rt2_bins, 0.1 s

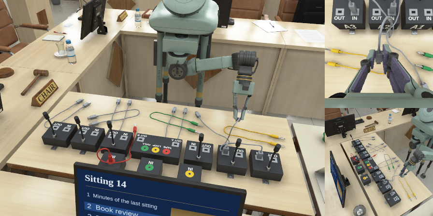R 694 329 120, 52 0 -85, 0 -100 0, 17. Base. Camera 1645 162 827, -79 -14 -60, -19 98 1

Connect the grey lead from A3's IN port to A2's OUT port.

0 139 128 129 128 114 128 255 128 128 128
